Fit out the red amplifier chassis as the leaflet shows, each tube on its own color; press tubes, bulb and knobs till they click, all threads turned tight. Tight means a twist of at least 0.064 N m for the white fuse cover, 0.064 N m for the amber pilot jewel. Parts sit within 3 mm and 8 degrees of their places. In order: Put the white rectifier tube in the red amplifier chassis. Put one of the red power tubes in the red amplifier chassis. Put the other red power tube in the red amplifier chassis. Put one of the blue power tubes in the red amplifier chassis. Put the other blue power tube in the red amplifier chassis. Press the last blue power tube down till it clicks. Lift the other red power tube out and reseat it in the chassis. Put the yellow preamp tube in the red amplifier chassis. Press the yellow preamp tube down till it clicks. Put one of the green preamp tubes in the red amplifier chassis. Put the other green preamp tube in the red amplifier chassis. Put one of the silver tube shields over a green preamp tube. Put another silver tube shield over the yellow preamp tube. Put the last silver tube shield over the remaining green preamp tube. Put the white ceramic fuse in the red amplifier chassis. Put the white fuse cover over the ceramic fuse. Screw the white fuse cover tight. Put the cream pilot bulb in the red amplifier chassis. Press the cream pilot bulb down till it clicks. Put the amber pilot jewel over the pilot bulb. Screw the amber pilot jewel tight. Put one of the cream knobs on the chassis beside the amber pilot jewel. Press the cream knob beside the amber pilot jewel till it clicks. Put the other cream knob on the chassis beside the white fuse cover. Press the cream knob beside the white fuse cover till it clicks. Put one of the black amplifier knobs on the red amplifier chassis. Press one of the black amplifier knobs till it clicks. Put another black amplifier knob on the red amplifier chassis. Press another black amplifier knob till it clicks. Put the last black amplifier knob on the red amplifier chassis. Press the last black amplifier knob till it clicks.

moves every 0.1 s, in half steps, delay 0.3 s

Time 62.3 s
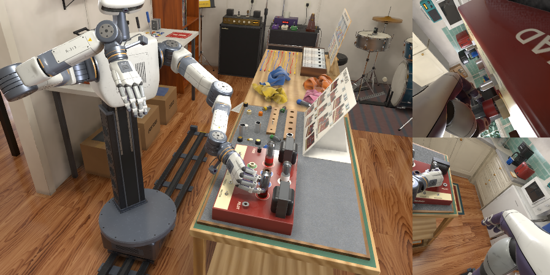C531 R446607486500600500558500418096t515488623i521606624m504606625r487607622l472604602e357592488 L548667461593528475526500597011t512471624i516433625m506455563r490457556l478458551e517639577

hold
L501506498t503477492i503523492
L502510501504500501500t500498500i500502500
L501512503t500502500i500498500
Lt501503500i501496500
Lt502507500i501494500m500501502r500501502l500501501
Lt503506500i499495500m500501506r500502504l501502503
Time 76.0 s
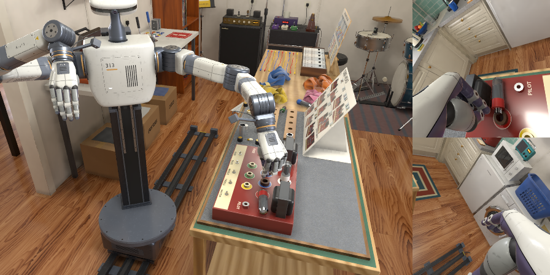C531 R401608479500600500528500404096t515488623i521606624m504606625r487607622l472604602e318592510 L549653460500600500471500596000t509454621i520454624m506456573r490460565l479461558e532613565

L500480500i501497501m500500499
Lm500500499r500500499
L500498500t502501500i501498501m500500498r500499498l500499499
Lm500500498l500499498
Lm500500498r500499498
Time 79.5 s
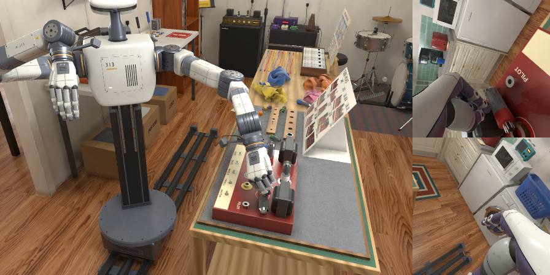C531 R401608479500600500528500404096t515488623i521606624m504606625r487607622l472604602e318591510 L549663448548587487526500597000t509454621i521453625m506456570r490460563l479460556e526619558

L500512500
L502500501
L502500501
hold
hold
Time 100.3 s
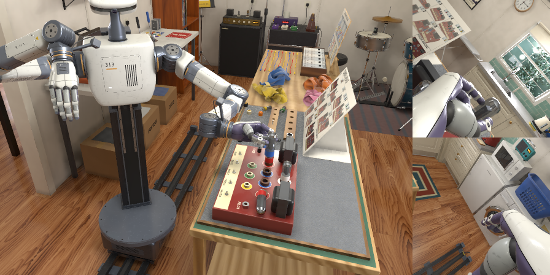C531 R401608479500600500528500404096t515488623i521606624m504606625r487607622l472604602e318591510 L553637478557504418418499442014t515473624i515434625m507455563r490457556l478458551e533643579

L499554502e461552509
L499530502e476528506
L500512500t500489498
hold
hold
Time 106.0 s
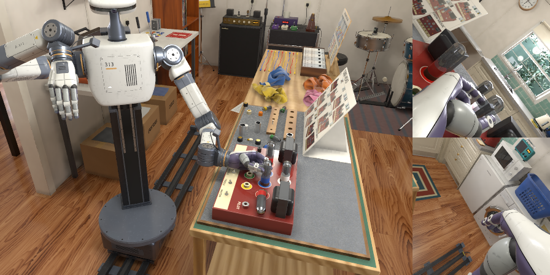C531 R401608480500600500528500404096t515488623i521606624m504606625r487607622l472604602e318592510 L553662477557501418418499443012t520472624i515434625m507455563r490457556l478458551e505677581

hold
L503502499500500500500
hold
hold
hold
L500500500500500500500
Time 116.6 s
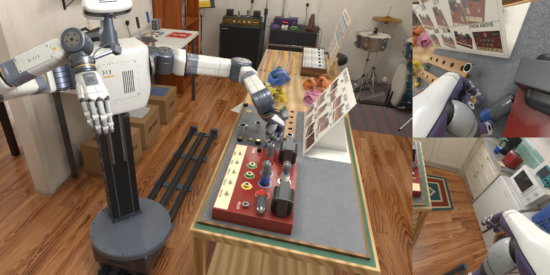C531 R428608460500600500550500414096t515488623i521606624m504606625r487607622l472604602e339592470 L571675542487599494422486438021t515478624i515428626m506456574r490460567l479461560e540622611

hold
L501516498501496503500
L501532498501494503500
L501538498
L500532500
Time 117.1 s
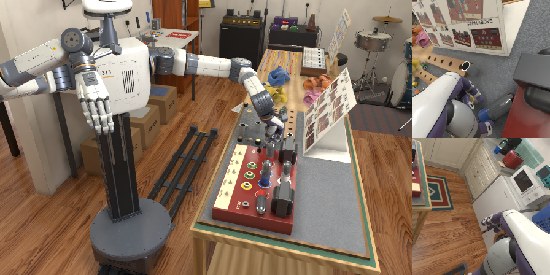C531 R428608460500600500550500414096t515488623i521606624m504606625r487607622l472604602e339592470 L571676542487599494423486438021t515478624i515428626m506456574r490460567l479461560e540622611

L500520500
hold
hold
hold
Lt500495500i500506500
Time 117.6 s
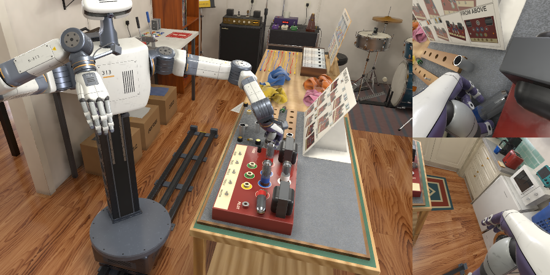C531 R428608460500600500550500414096t515488623i521606624m504606625r487607622l472604602e339592470 L571684542486599494424486436021t515478624i515428626m506456574r490460567l479461560e540625610

hold
Lt500495500i500506500
Lt500501500
Lt500497499i501505499r500500499l500500499
Lt500492498i501509497m500500497r500500497l500500497
Lt501487497i502511497l501500497
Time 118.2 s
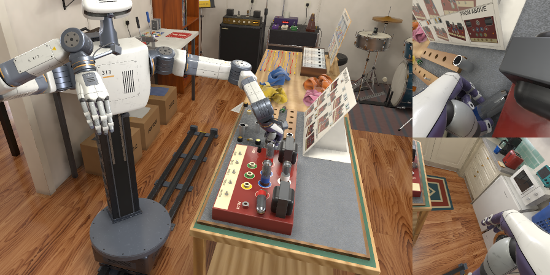C531 R428608460500600500550500414096t515488623i521606624m504606625r487607622l472604602e339592470 L571683542486599494424486436016t515475624i515432626m506456574r490460567l479461560e540625610

Li501510497m500500497r500500497
Lm500500497r500500497l501499497
Lm500500497r500500497
Lm500500497r500500497l500500498
Lm500500497r500500497l500500498
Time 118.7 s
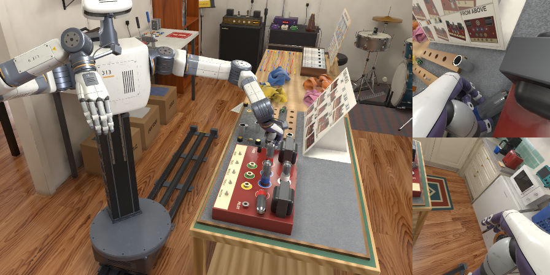C531 R428608460500600500550500414096t515488623i521606624m504606625r487607622l472604602e339592470 L571684542486599494424486436014t515474624i515434625m507456571r490460563l479461557e540625610

hold
L500496500m500500497r500499497l500499498
L500476500
L499448502
L500420506m500499498r499499499l500499499
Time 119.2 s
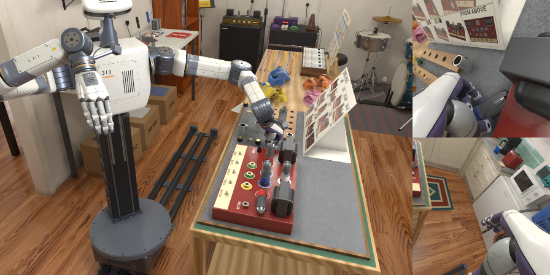C531 R428608460500600500550500414096t515488623i521606624m504606625r487607622l472604602e339592470 L571684542486599494424486436014t515474624i515434625m507456566r490460559l479460553e540625610

L498408516500502500500e503462522
L496416547498510499500e499462557
L495438581498516499500r500498499
L494460606500518500500
L491474614500518500500
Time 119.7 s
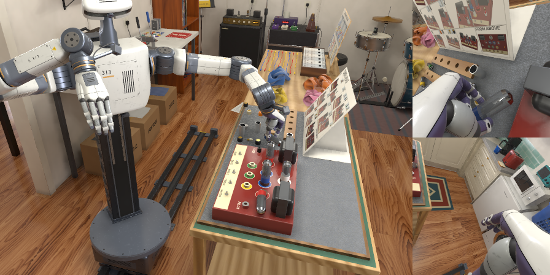C531 R428608459500600500550500414096t515488623i521606624m504606625r487607622l472604602e339592470 L570667544487599494423486437015t515474624i515434625m507455563r490459556l478458551e540620612

L491490616500518500500
L491496614498518499500
L492504612498518499500
L491512614498518499500
L492522612498518499500e424468600
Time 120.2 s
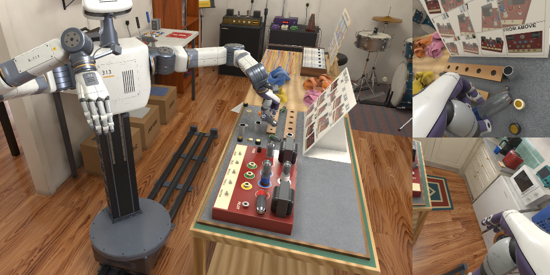C531 R428608460500600500550500414096t515488623i521606624m504606625r487607622l472604602e339592470 L569660571487599495414486450015t515474624i515434625m507455563r490457556l478458551e535613639

L492530612500518500500e418468592
L491542603497516501500e419470579
L491552597498516499500e425470562
L493560578498514499500e442478543
L496564560500512500500e463484525
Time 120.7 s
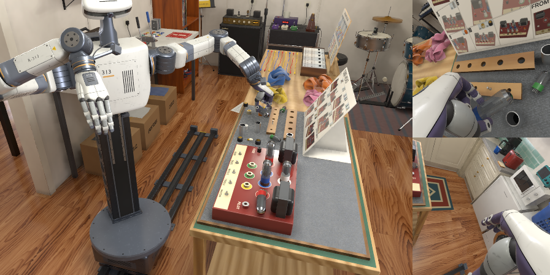C531 R428608460500600500550500414096t515488623i521606624m504606625r487607622l472604602e339591470 L567665599486599496408486465015t515474624i515434625m507455563r490457556l478458551e517604666

L499558538500508500500e483494511
L501546522
L499528508
hold
hold
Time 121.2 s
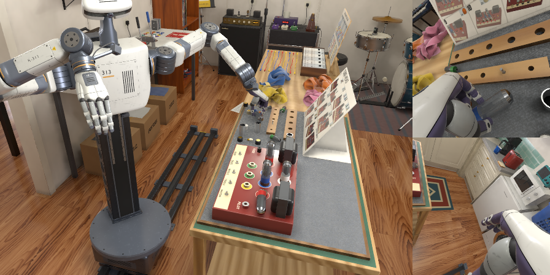C531 R428608460500600500550500413096t515488623i521606624m504606625r487607622l472604602e339592470 L565680615486599497404486474015t515474624i515434625m507455563r490457556l478458551e504599676

hold
L501500498
L501506498
L500510500
L500510500
L500510500
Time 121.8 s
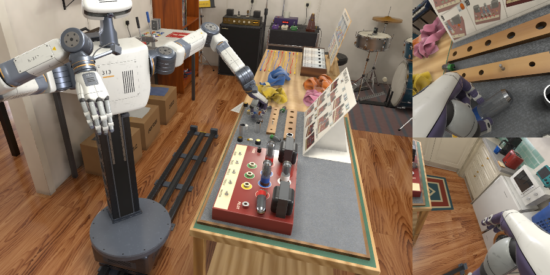C531 R428608460500600500550500414096t515488623i521606624m504606625r487607622l472604602e339592470 L565682615486599497404486474015t515474624i515434625m507455563r490457556l478458551e504599675

L500510500
L499508502
L500498500t500489498i502510498
hold
hold
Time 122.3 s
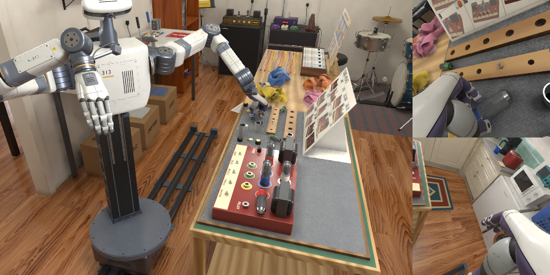C531 R428608460500600500550500414096t515488623i521606624m504606625r487607622l472604602e339592470 L565684615486599497404486474014t515474624i515434625m507455563r490457556l478458551e505599675

hold
hold
hold
Lt500495499i500506499
Lt500501500i500501500
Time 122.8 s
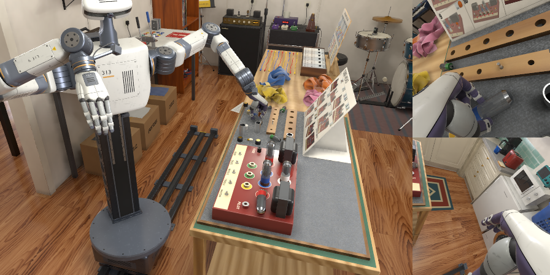C531 R428608460500600500550500414096t515488623i521606624m504606625r487607622l472604602e339592470 L565684615486599497404486474014t515474624i516434625m507455563r490457556l478458551e505599675

L499500502t500502500i500498500
Lt500504500i500496500
Lt500506500i500493500m500501503r500501502l500501501
Lt500505500m500501507r500503503l500501503
Lt500502500m500502507r500501505l500501503
Lm499500506r500501503l501501506
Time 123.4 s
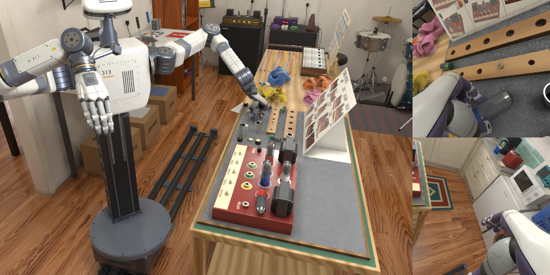C531 R428608460500600500550500414096t515488623i521606624m504606625r487607622l472604602e339592470 L565684616486599497404486474019t515477624i515431626m507455563r490457556l478458551e505599675

Lm499500505r500500502
Lr500500502l501501504
Lm500500502r500500502
Lr500500502
Lr500500502l500500501
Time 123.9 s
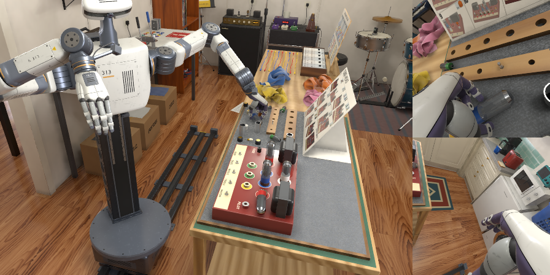C531 R428608460500600500550500414096t515488623i521606624m504606625r487607622l472604602e339592470 L565684616486599497404486474025t515481624i515426626m506457572r490459561l479460557e505599675

L500498500r500500502
L500486500r500500502
L500466500
L500452500
L500452500
L500464500
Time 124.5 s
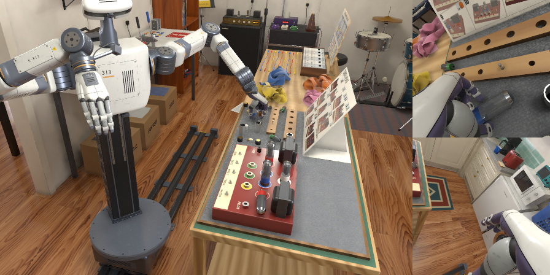C531 R428608460500600500550500414096t515488623i521606624m504606625r487607622l472604602e339592470 L565682616486599497404486474025t515481624i515425626m506457574r490459565l479461560e505599675

hold
hold
hold
hold
L501496498499510502500
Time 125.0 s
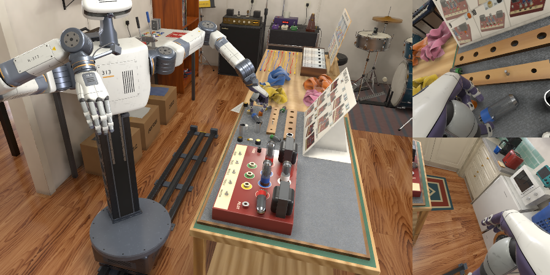C531 R428608460500600500550500414096t515488623i521606624m504606625r487607622l472604602e339592470 L565674616486599497404486474025t515481624i515425626m506457574r490459565l479461560e502597677

L501492498499520502500
L503490499499530504500
L501490498499536504500
L501492498499540504500e487502508
L501494496498540506500
L501494496498540506500
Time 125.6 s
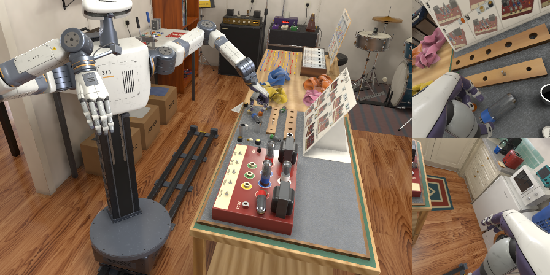C531 R428608460500600500550500414096t515488623i521606624m504606625r487607622l472604602e339592470 L565672615484599498402484486025t515481624i515425626m506457574r490459565l479461560e501597677

L501494496498540506500
L501494498499540504500
L501496496499540504500
L501496496498540506500
L501498496498540506500e504518501
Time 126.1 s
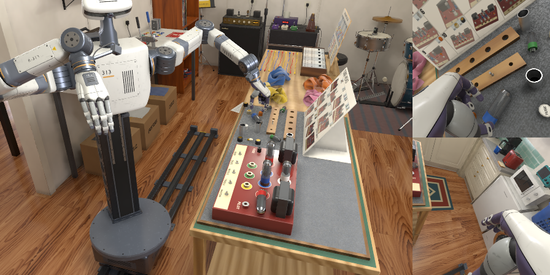C531 R428608460500600500550500414096t515488623i521606624m504606625r487607622l472604602e339592470 L565671615480598503404480520025t515481624i515425626m506457574r490459565l479461560e498596679

L501498496498540506500
L501498498498540506500
L499498497498540506500
L499498496499540504500
L499498496499540504500
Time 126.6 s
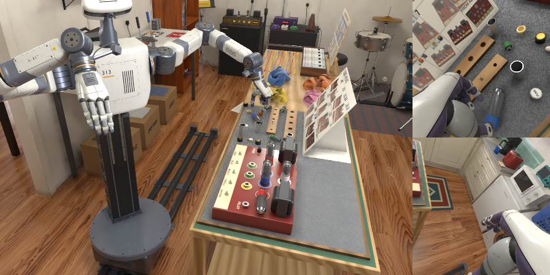C531 R428608460500600500550500414096t515488623i521606624m504606625r487607622l472604602e339592470 L566670614478597510420476555025t515481624i515425626m506457574r490459565l479461560e500600679

L501498496499540504500
L501500496498540506500
L501500496500540506500
L501500498500540506500
L499500497498540506500
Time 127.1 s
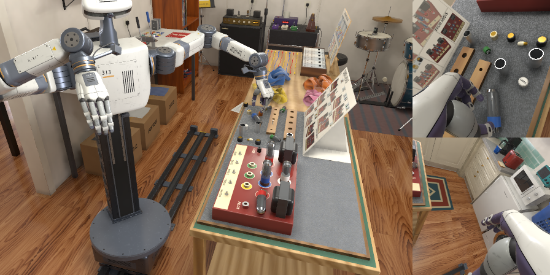C531 R428608460500600500550500414096t515488623i521606624m504606625r487607622l472604602e339592470 L566669613478596516442474577025t515481624i515425626m506457574r490459565l479461560e502602678

L499500497498540506500
L499502496499540504500
L499502496501540504500
L499502496500540506500
L501502498498540506500
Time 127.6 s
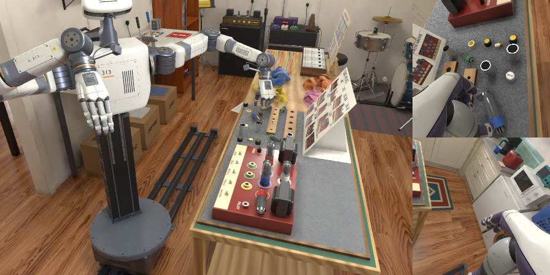C531 R428608460500600500550500414096t515488623i521606624m504606625r487607622l472604602e339592470 L566669613480596522474474593025t515481624i515425626m506457574r490459565l479461560e507605674

L499502497498540506500
L499502497498540506500
L499502496498540506500
L499504496501540504500
L499504496501540504500
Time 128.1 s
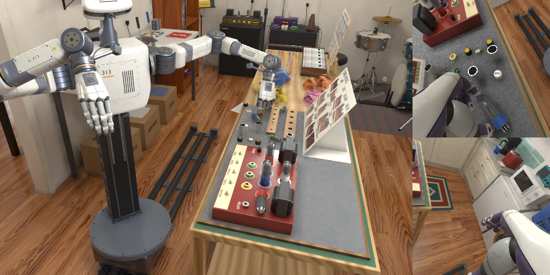C531 R428608460500600500550500414096t515488623i521606624m504606625r487607622l472604602e339592470 L566670612485595527509474596025t515481624i515425626m506457574r490459565l479461560e513607669

L499504497500540506500
L499504497498538506500
L501506498498538506500
L499506497498540506500
L499506497501540504500
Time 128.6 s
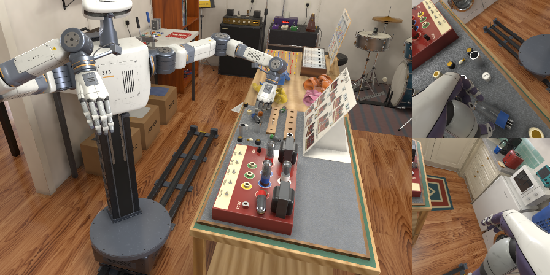C531 R428608460500600500550500414096t515488623i521606624m504606625r487607622l472604602e339592470 L566670611491595530543476587025t515481624i515425626m506457574r490459565l479461560e519608663

L499506497501540504500
L501506498499540504500
L501508498498540506500
L499510497498540506500
L499512497500540506500
